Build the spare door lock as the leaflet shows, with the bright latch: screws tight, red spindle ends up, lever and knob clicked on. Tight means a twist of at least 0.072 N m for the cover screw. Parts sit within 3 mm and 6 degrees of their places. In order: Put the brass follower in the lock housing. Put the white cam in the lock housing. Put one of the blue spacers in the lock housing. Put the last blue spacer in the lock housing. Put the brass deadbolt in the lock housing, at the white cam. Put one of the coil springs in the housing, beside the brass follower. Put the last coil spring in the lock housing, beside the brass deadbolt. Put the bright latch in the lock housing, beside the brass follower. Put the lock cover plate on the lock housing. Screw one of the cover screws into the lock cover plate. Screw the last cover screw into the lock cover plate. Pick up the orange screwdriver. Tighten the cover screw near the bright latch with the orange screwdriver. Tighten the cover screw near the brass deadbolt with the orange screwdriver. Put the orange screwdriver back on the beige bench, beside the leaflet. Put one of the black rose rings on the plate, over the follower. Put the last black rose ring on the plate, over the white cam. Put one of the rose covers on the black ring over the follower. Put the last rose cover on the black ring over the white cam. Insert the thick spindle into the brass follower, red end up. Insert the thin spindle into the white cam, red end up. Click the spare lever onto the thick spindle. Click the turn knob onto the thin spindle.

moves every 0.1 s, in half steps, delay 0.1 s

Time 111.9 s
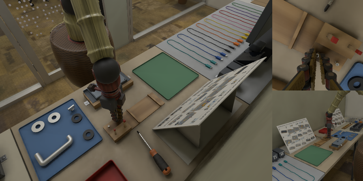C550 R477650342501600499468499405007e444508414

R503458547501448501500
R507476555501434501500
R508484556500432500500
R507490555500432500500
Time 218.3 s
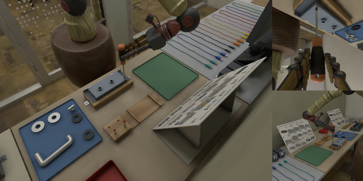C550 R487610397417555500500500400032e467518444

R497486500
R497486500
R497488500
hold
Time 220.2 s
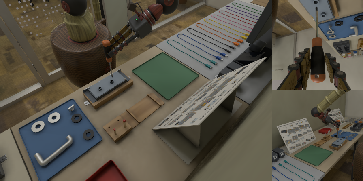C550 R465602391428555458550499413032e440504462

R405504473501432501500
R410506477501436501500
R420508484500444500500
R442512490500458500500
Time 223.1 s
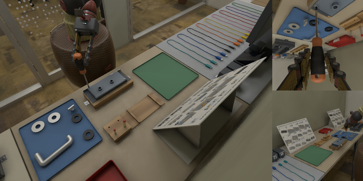C550 R441610386482553417598499478032e396505492

R507506493500558500500
R504506493500564500500e614498411
R504506493499566499500
R503504494497568497500
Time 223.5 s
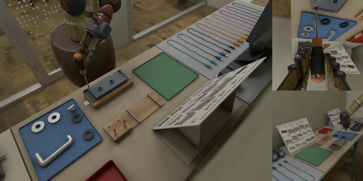C550 R443611385448553433579501439032e419503473

R501504493497572497500
R500504492500574497500
R500504492497574497500
R498504493497574497500
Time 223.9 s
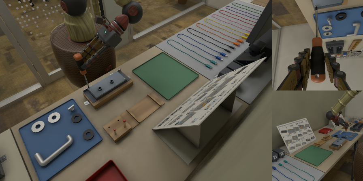C550 R445611383422554468539501408032e439507455

R495504493496574499500
R495504493496570499500
R494504495497564500500
R493504496497554500500
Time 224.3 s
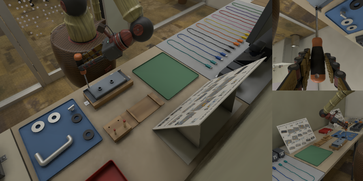C550 R445611381416554509490501401032e447513437

R494504497497542500500
R494504500497526500500
hold
hold
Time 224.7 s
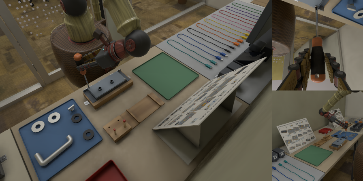C550 R445611379421554528467501406032e448515431

hold
R496502504497494500500
R497498506497486500500
R496496504497488500500
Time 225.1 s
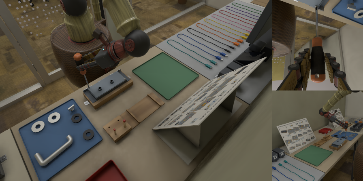C550 R444611380420554525470500405032e447514433

R497492503
R497486500
R499484501
R499488501
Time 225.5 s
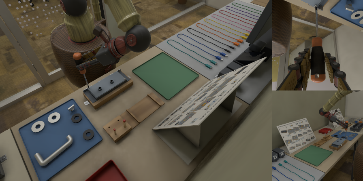C550 R444609380419555522474499404032e447513435

hold
hold
hold
hold
hold
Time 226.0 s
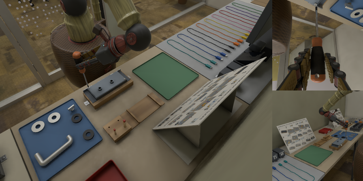C550 R444608380419555522474499404032e447513435

R502496504
hold
hold
R497498503
hold
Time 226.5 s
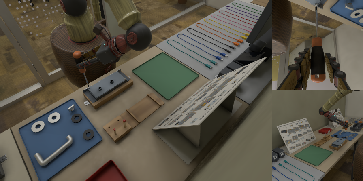C550 R445608380419555522474499404032e447513435

R499492501
R500468500500498497500
R506446497498492490500
R516458488494480471500
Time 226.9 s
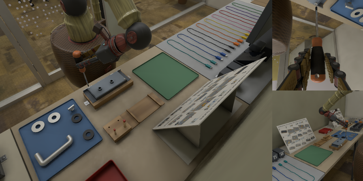C550 R445605380420556521475500403032e445510438

R526490478492468452500
R533528470493462442500
R537554469496460436500
R538566470501460436500
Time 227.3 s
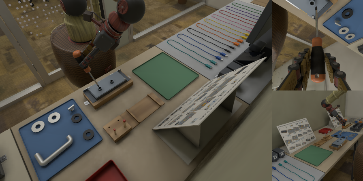C550 R451606375441581501498500400032e434503450

R538566470504460436500
R538564470509458437500
R537564471513458439500
R537562471518460438500
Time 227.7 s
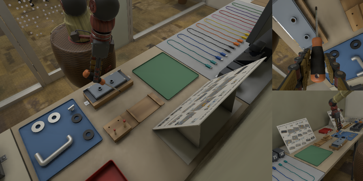C550 R459620369483598495528500404031e427503452

R536564473523460440500
R535568470526460442500
R534574474527462446500
R527582479526468456500
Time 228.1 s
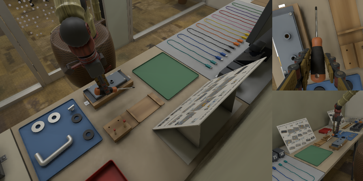C550 R467634362523596515555500416031e427511432

R519584488521476468500
R511572497512488481500
R506554503502496491500
R502534507
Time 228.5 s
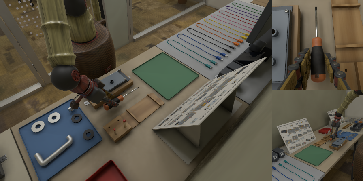C550 R471651359537587532566499425031e428524416

R500520506
R497510503
R499502501
Re498526509
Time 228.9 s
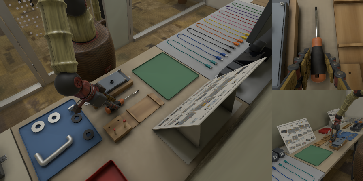C550 R471655360538587531567498425031e428525415

Re499524510
Re500520506
R500498503500500500500
R500498503500500500512e501514499
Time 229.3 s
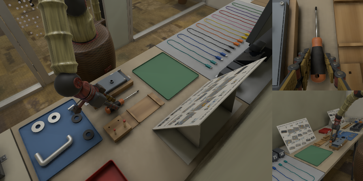C550 R471655360538587531566498425031e428527416

hold
hold
hold
hold
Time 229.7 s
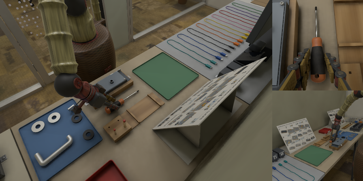C550 R471655360538587531567498425038e428527416

hold
hold
hold
R499472501
R499448501500504500500
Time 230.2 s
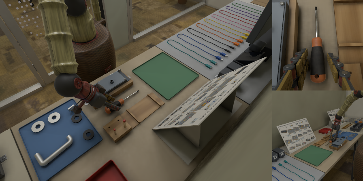C550 R471655360538587531567498425044e428526417

R500440503497518503503
R500454506497536506500
R502472504498550509500
R501488501499560510500
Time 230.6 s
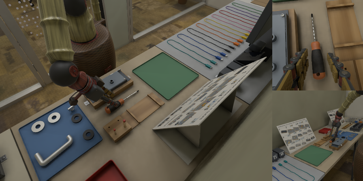C550 R471645360540589523552498415044e426518427

R503498500501564511500
R501500501501564511500
R500498503501564511500
R500498503503564511500
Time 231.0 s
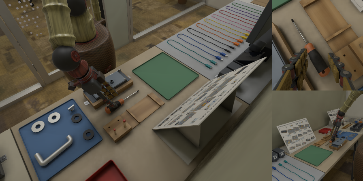C550 R472645360538592502502501400047e426513436

R500498503505564510500
R500500503505564510500
R499498501506566511500
R500498503508566510500
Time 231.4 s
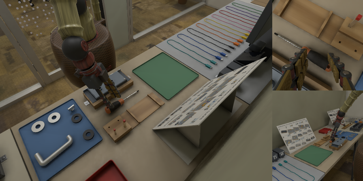C550 R472645360531595490461503408047e427509440

R500498503507564507500
R499500504509564505500
R499498504512566505500
R500498503512566505500
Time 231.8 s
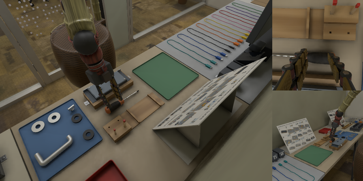C550 R472646360520597484423505437047e431505440

R500498503510566504500
R499500504510566501500
R499500504511566499500
R499498504511564499500
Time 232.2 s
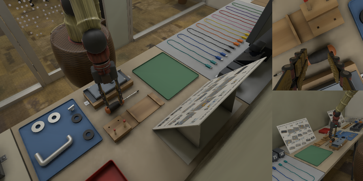C550 R472646360510598485402507481047e434504438

R502498504511564497500
R500498506510566495500
R499500504508566494500
R500498503508564494500
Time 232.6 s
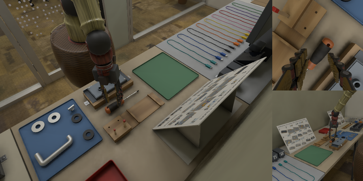C550 R472646361506599489407509534047e435504436

R502498504508562494500
R502500504507556493500
R499502504504544493500
R499504504501532496500
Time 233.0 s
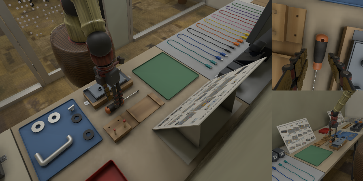C550 R473647361507599492426511566047e435505434

R500504503501516499500
R500504503
hold
R499498501
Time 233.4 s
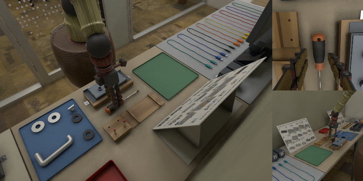C550 R473648361507599492433511574047e436505434

hold
hold
R502514504
R505530507
R503534506500502500500
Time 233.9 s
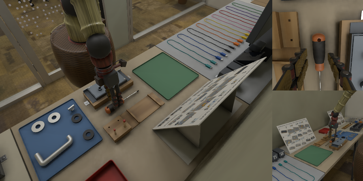C550 R473651362507599492433511574047e437507432

R501526501
R499512501
hold
hold
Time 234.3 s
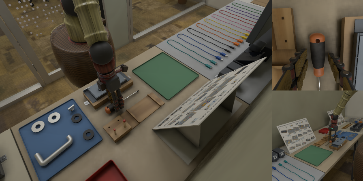C550 R473656362507599492434511574047e438509430

R500498503500500500476
R500498503
hold
hold
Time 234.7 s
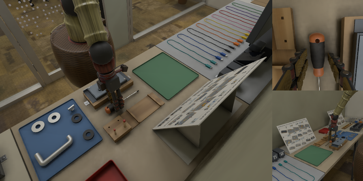C550 R473656362507599492434511574047e438509430

hold
hold
hold
hold
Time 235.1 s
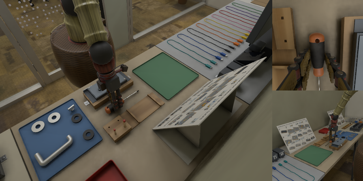C550 R473656362507599492434511574032e438509430

hold
hold
hold
hold
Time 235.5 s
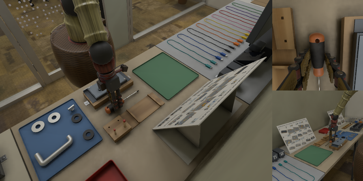C550 R473656362507599492434511574031e438509430

R499470501
R500440500
R504410496499496499500
R511402485500488500500
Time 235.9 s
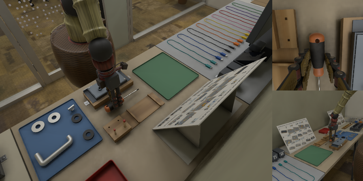C550 R473648361507599491434511574031e435504435

R533414452501468501500
R557436420501448501500
R573458399503436500500
R576468393501432499500
